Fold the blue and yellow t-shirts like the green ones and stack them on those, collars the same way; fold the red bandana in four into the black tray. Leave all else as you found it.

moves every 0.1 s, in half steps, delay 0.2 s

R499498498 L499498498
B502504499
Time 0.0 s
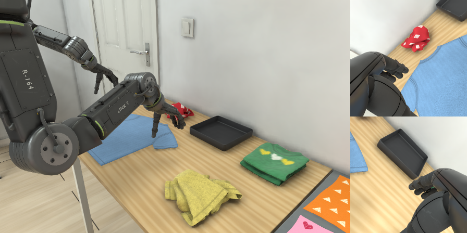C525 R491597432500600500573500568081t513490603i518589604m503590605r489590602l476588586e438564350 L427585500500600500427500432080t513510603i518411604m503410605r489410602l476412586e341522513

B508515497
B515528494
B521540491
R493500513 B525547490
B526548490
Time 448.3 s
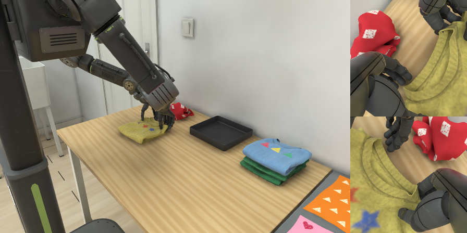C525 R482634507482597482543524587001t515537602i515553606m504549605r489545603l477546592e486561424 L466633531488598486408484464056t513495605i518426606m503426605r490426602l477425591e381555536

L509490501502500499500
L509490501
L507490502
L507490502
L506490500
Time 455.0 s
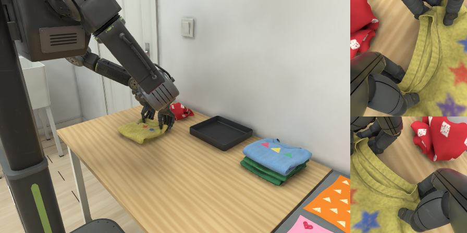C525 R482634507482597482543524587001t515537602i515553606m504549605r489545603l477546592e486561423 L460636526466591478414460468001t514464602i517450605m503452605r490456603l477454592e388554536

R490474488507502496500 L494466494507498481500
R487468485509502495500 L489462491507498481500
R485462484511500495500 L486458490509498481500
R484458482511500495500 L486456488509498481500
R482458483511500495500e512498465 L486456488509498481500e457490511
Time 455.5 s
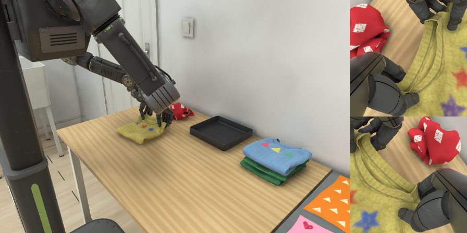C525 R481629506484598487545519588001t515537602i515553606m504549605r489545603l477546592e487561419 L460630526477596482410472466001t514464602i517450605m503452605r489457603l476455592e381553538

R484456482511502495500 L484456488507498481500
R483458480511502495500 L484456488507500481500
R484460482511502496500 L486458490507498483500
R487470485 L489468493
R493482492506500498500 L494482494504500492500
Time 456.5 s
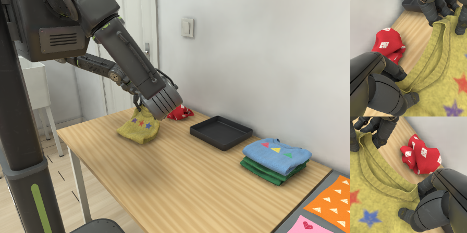C525 R477619502489599498546507589001t515538602i515553606m504549605r489545603l477546592e488561409 L457618523494599489408491463001t514464602i517449605m503452605r489457603l476455592e368551540

R493470490511502495500 L491470492504498486500
R490460488516502491500 L488460489507498481500
R488456489520502490500 L486456490508498479500
R488454489520502490500 L486454490510498478500
R490454486520502490500 L486454490510498478500
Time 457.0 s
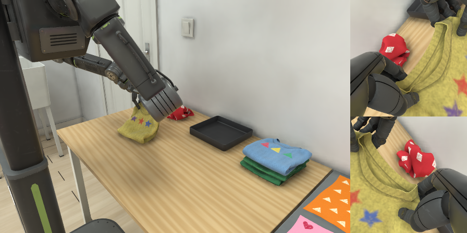C525 R476614501492600503547501588001t515538602i515553606m504549605r489545603l477546592e488561406 L456614523501600492407498462001t514464602i517449606m503452605r489457603l476455592e365551540

R490456488520502490500 L488456489510498478500
R493458490520502490500 L491458490510498478500
R496460493519502492500 L494460494509498481500
R496462495517502493500 L497462497507498483500
R499464498515502493500e505496488 L497464499506498486500
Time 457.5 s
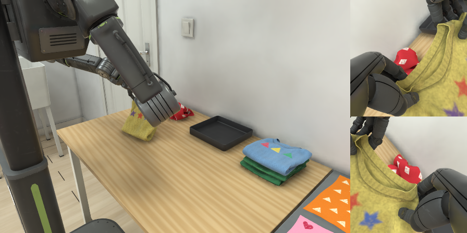C525 R474606499500599516547486587001t515538602i515553606m504549605r489545603l477546592e487562400 L454606521516599498409514461001t514463602i517449606m503452605r489457603l476455592e357550539

R502466499513500494500e505494490 L500466500505500488500
R503466501511500495500e506494492 L503468501505500488500
R503468501511500495500e502496493 L503468501505500488500
R503468501513502494500e501498491 L501468502505498488500
R503468501513502494500e500500492 L501468502505498488500
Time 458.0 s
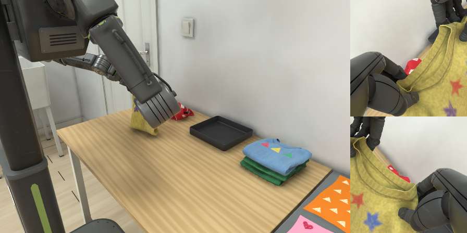C525 R475599500504597525547476585001t515538602i515554606m504549605r489545603l477546592e487561397 L454599522525597502411524461000t514463602i517449606m503452605r489457603l476455592e353549538

R503466501513502494500 L503466503505498488500
R504464501511502495500 L503464503507498487500
R505460503511500495500 L506460505505500490500e496490508
R508456504511500495500t501521489 L506458505505500490500e497488511
R508454504509500495500 L506454506503500491500
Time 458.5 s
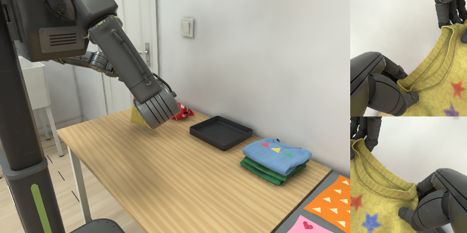C525 R476592500508594532547468582001t515538602i515554606m504549605r489545603l477546592e487561395 L455592522533594505414532461000t514463602i517449606m503451605r489457603l476455592e351548538

R508452506509502495500 L506452506503498491500
R508450506509502495500 L506448506503498491500
R508448506509502495500 L508446506505498490500
R508448506509500495500 L509446508505500490500
R508450506509500495500 L508450506504500492500i499517494
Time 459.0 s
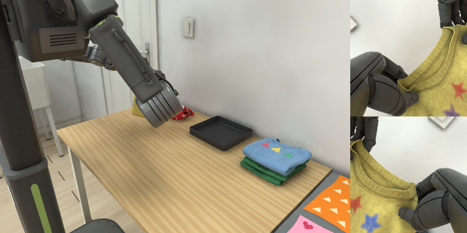C525 R477583502511592538546461580000t515539602i515554606m504549605r489545603l477546592e488560395 L457583524539592508416538462000t514463602i517449606m503451605r489457603l476455592e350546540

R506462505 L506464505503500495500
hold
L500490500501500497500i501517493m501508496
Lr500501499
hold
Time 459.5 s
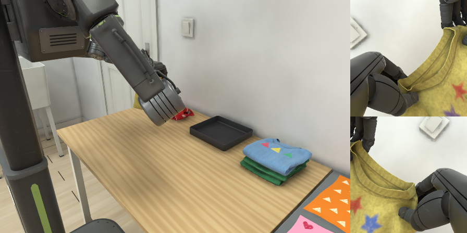C525 R479576503514590542545457578000t515539602i515554606m504549605r489545603l477546592e490560397 L459576525542590510418543463000t514463602i516449606m503451605r489457603l476455592e351544542

hold
hold
hold
hold
B502495499
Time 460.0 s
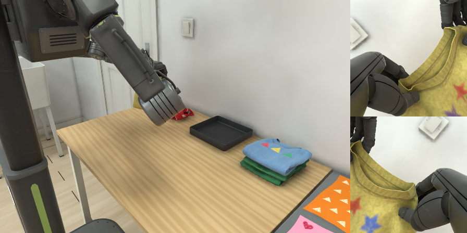C525 R479576503514590542545457578000t515539602i515554606m504549605r489545603l477546592e490560397 L458575525543590510418543463000t515463602i519449606m504451605r489458602l476455592e350544542

B506485497
B510474494
B513464492
B516456491
B519448489
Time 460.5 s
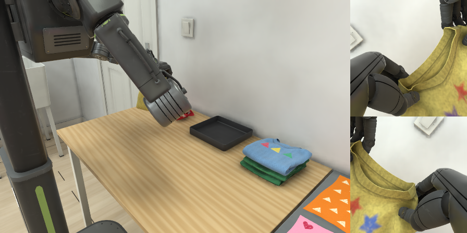C525 R486575499515590542546457578000t515539602i515554606m504549605r489545603l477546592e495559393 L466575521543590509418543464000t515463602i519449606m504451605r489458602l476455592e357545539

B521443488
B522439487
B522437486
B522437486
B522439487
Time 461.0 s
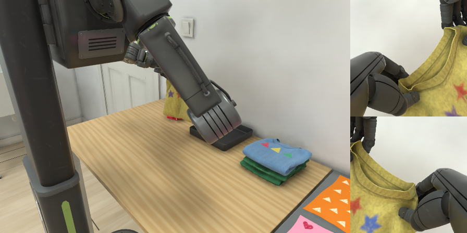C525 R514576482516590541549457576000t515539602i515554606m504549605r489545603l477546592e519560375 L495575505543590508416543467000t515463602i519449606m504451605r489458602l476455592e388544526

B521443488
B519449489
B516457491
B513465493
B509475495
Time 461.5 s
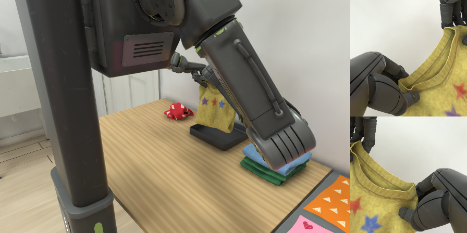C525 R546576459518590541552457573000t515539602i515554606m504549605r489545603l477546592e546560352 L528575483543590506415543471000t516463602i519449606m504451605r489458602l476455592e421544510

B505485497
hold
hold
B499503501
B496509502
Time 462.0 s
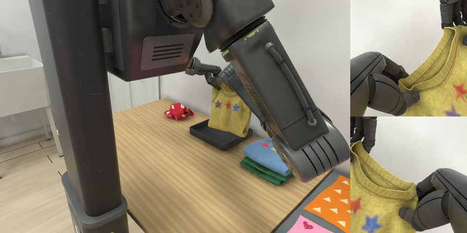C525 R557576451518590540554457572000t515539602i515554606m504549605r489545603l477546592e555560344 L539575475543590505414543472000t516463602i519449606m504451605r489458602l476455592e433544504

B496509502
hold
hold
hold
hold
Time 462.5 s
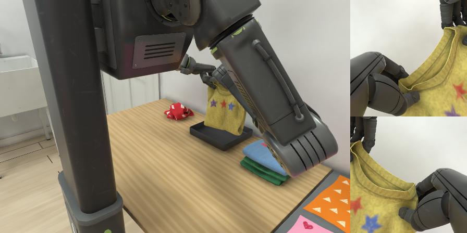C525 R553575454519590540553457573000t515539602i515554606m504549605r489545603l477546592e553560346 L535575478544590505414543472000t516463602i519449606m504451605r489458602l476455592e430544505

hold
hold
hold
hold
hold
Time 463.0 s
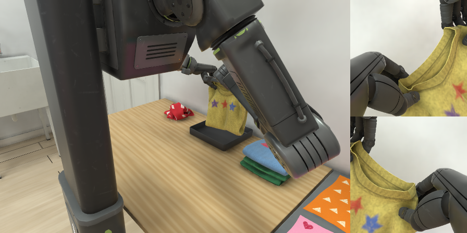C525 R554576453518590540553457573000t515539602i515554606m504549605r489545603l477546592e553560346 L536575477544590505414543472000t516463602i519449606m504451605r489458602l476455592e430544505

hold
hold
hold
hold
hold
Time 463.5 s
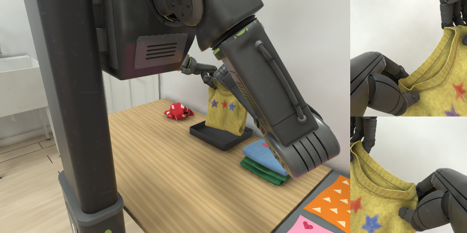C525 R554576453518590540553457573000t515539602i515554606m504549605r489545603l477546592e553560346 L536575477544590505414543472000t516463602i519449606m504451605r489458602l476455592e430544505

hold
B499502500
B499504501
B498505501
B498504501
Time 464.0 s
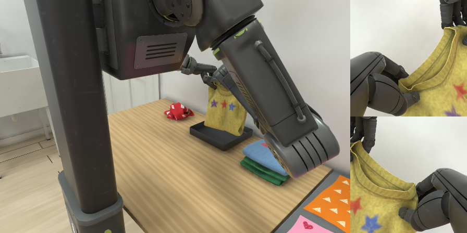C525 R554576453518590540553457573000t515539602i515554606m504549605r489545603l477546592e553560346 L536575477543590505414543472000t516463602i519449606m504451605r489458602l476455592e430544505

B501499500
hold
hold
hold
hold
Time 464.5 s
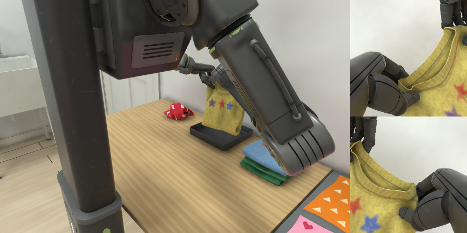C525 R553576454518590540553457573000t515539602i515554606m504549605r489545603l477546592e552560347 L535575478544590505414543472000t516463602i519449606m504451605r489458602l476455592e429544506

R509498482 L509498481
R529500464500498500500 L526500463500498500500
R546500446 L544500445500496500500
R553500440500496500500 L549500437
R552500438 L549500435500496500500
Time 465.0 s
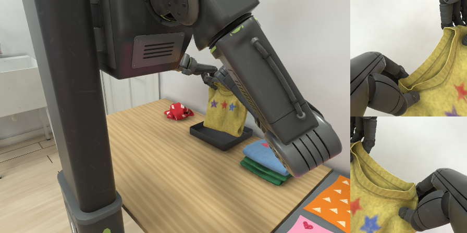C525 R555576451518590540553457573000t515539602i515554606m504549605r489545603l477546592e553558344 L537576475544590505415543471000t516463602i519449606m504451605r489458602l476455592e432547505

R550500438500496500500 L547500435500496500500
R551500440500496500500 L546498438e570544455
R551500440500496500500 L546498438500496500500e572538455
R551500440 L548500437e569534453
R551500440500496500500 L548500439500496500500e568532450
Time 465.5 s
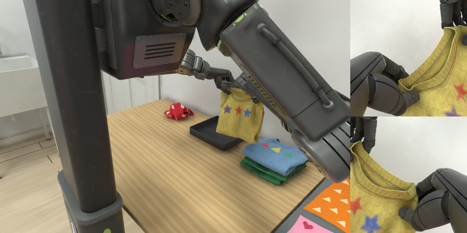C525 R565576439517590541551457575000t515539602i515554606m504549605r489545603l477546592e557549330 L547576463543590506415543469000t516463602i519449606m504451605r489458602l476455592e444557496

R551500440 L548500437e566528448
R551500440500496500500 L546500438499496498500e565524446
R549500441 L544500440e560522444
R547500443500496500500 L543500443499496498500e551524434
R543502449 L540502448500496500500e541526429
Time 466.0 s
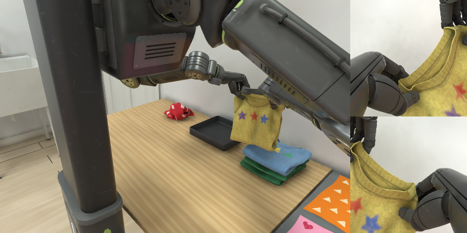C525 R576576428516590541549457576000t515539602i515554606m504549605r489545603l477546592e559537318 L557576451543590508416543467000t515463602i519449606m504451605r489458602l476455592e458564486

R536506455500496500500 L533504452e534520433
R531508463 L526508463
R521510475 L519510473
R512514484498500501500 L512516484499500503500
R506516492496500501500 L505516490
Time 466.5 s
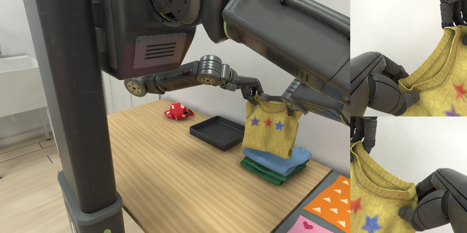C525 R584577418514590542547457577000t515539602i515554606m504549605r489545603l477546592e559526311 L564577441543590509417543465000t515463602i519449606m504451605r489458602l476455592e466568473

R503512495 L501512496
hold
hold
hold
hold
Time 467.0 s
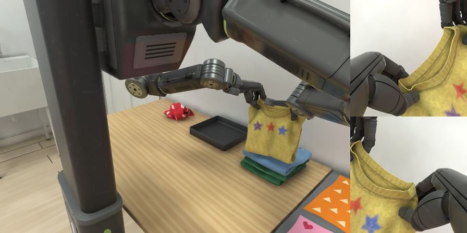C525 R585580417514591540547458578000t515539602i515554606m504549605r489545603l477546592e559526311 L566580439542591508416542465000t515463602i519449606m504451605r489458602l476455592e467568471

hold
R496498501
R494498502 L496498501
L494498502
hold
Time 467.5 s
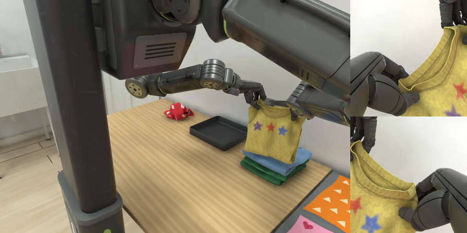C525 R585580416514591540547459578000t515539602i515554606m504549605r489545603l477546592e559526311 L566580439542591508416542465000t515463602i519449606m504451605r489458602l476455592e467568471

hold
hold
R498498501
hold
hold
R499510503 L499510503
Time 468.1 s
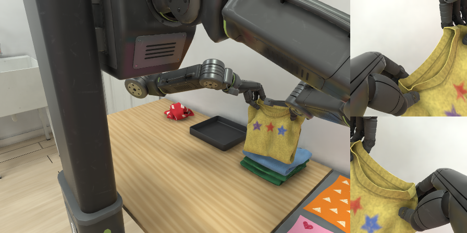C525 R585580417514591540547459578000t515539602i515554606m504549605r489545603l477546592e559526311 L565580439542591508416542465000t515463602i519449606m504451605r489458602l476455592e467568471

R499520504 L501522504499500503500
R502530508498500501500 L504532507
R505534509 L507534508
R510536512496500501500 L510534512499500503500
R513534515494500502500 L511534515497500505500
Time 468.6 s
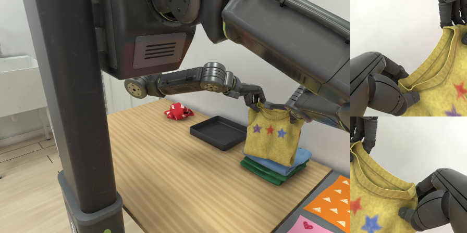C525 R585583417513591540547459578000t515539602i515554606m504549605r489545603l477546592e559528312 L566584440541591508416541465000t515463602i519449606m504451605r489458602l476455592e467569471

R516534518495500504500 L516534518497500505500
R519532519495500504500 L517534522497500505500
R519532521493500504500 L519532521498500507500e518492511
R519530521492498502500 L520530523496502508500
R520528523490498503500 L522530523497502509500
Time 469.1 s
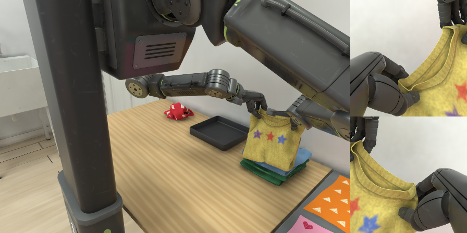C525 R588590420512592537548462579000t515539602i515554606m504549605r489545603l477546592e560532316 L569590443538592507415538464000t515463602i519449606m504451605r489458602l476455592e467568471

R522528523490498503500 L522528525495500510500
R522526525491500505500 L522528523495500510500
R522526525491500505500 L522526525497500509500
R522526525489500505500 L522526525495502510500
R522526525487500506500 L522526525495502512500
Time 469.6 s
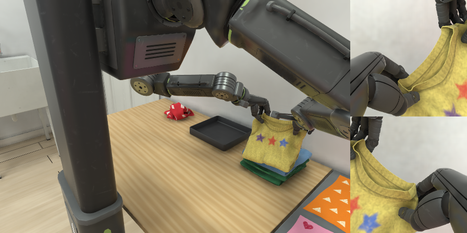C525 R593596424509594532548468582001t515539602i515554606m504549605r489545603l477546592e564534323 L573596447532595504412532464000t515463602i519449606m504451605r489458602l476455592e471567473

R522526525487500506500 L522526525495502512500
R522526525487498506500e533488553 L522526525496502514500
R522524525487498506500 L522526525493500513500
R522524525487498506500 L522526525494500514500t501480490
R520524523485500507500 L522526523494500514500
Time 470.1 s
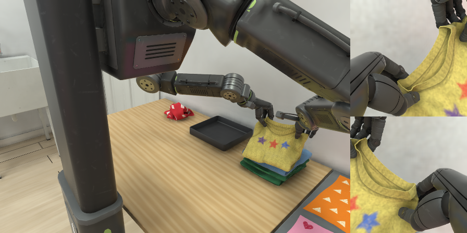C525 R598603429504597524549477584001t515538602i515554606m504549605r489545603l477546592e570534332 L579603452524597501409522464000t515463602i519449606m504451605r489458602l476455592e476564473

R520524523485500507500 L521524521494502514500
R519524521483500507500 L519524521494502514500
R517522522483498507500 L519524519494502514500
R517522520485498507500 L519522519494502514500
R519520519485498507500 L516522518494502514500
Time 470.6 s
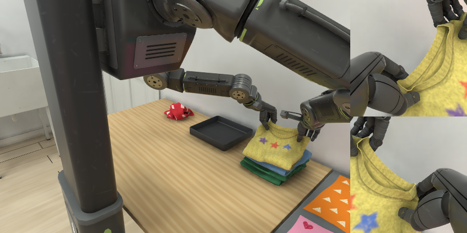C525 R603608433498599514549488586001t515538602i515554606m504549605r489545603l477546592e575532342 L583608456514599497407511464000t515464603i519449606m504451605r489458602l476455592e483561474

R516520518485498507500 L515520516494502514500
R515520516487500506500 L513520515494500514500
R513520515487500506500 L513520515495500512500
R510520514489500505500 L512520513495500512500
R510518514489498505500 L510520514495502512500e538472494
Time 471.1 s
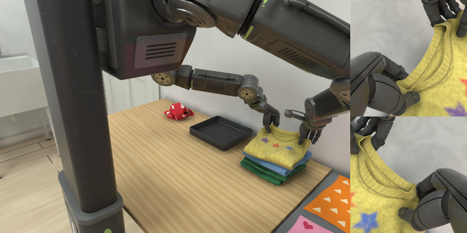C525 R606613436493600505549499587001t515538602i515554606m504549605r489545603l477546592e578530353 L587613459503600492406501465001t515464603i519450606m504452605r489458602l476455592e490557473

R510518514489498505500 L510518512495502512500e539470496
L507512510
hold
hold
hold
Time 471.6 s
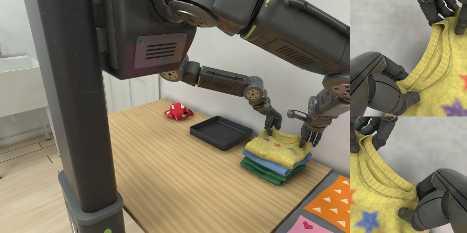C525 R609617439489599498548507588001t515538602i515554606m504549605r489545603l477546592e579529361 L589617461496599490406493466001t515464603i519450606m504452605r489458602l476455592e496553471

L496498499
hold
Rt501520489
Rt500511494i502487495m500498498r500505500l499505501 Lt499490495i498508496m500502498r500494501l499495501
Rt498490501i503502499m499509500r500511500l498514501 Lt498509501i499495499m499490500r499483501l499487502
Rt497476502i501512499m500514500r500520500l500518500 Lt497522502i499485500m499487500r500480501l500479500
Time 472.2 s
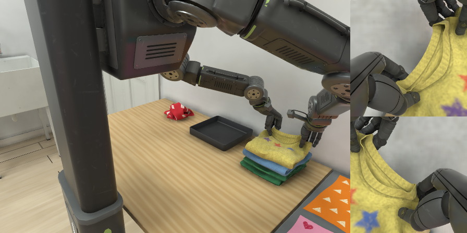C525 R609617439489599498548507588001t515538602i515554606m504549605r489545603l476546592e579530362 L589617461496599490406492466001t515464603i519450606m504452605r489458602l476455592e497552471

Rt497473502i501514499m500516500r500515500l500515500 Lt498526502i500484500m500484500
Rt498478501i501513500l501509499 Lm500488500r501490499l501491499
R496498501t500491500i501505500r500506499l501506499 Lt500509500i500495500m500494500r500494499l501494499
Rt500498500 Lt500502500i500499500m500498500
Ri500499500
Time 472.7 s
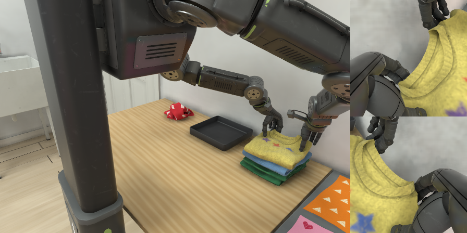C525 R609617439489599498548507588042t512512604i518567605m504566605r489564603l476565592e579530362 L589617461496599490406492466041t513488604i518433605m503434605r490436602l476435592e497552471

Rt500501500 Lr500499500
hold
R499496503 L498498501501498497500
R499496504501500497500 L503496501e508490504
R500496506503502497500 L503496503503500495500e508490506
R500496506505502496500 L506496505503500495500e509488508
R500496506505500496500 L506496505503500495500e508492504
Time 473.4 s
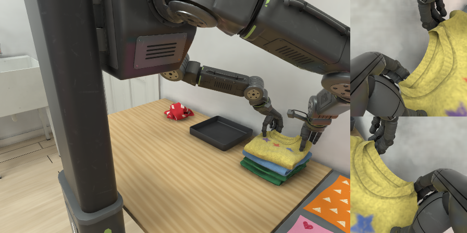C525 R609617439489599498548507588043t512512604i518567605m504567605r489567602l477568592e579530362 L589617461496599490407493465042t513488604i518433605m503433605r489433602l477431592e497552471

R500496506505500496500 L506494505500500494500e507494502
R500494508505500496500 L505494503500500494500e507492502
R500494508 L505494503502500493500e507492502
R500494508505500496500 L503496503e508490504
R500496508 L506496505503500495500e509490503
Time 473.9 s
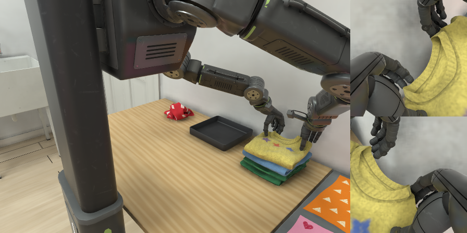C525 R610616441491600501548503588043t512512604i518567605m504567605r489567602l477568592e579530362 L591616462500600491406497465042t513488604i518433605m503433605r489433602l477431592e498551473

R500496508506502498500 L506496505503498495500e509492501
R500496508506502498500 L506496505503498495500
R498494507505500496500 L503496503
R498494507505500496500 L503496503501500496500
L503496501501500496500
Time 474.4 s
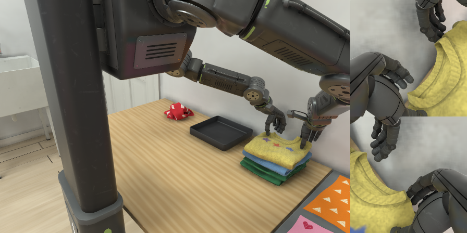C525 R611616442493600505549500587043t512512604i518567605m504567605r489567602l477568592e579531363 L593616463503600493407500464042t513488604i518433605m503433605r489433602l477431592e499550473

hold
hold
hold
hold
hold
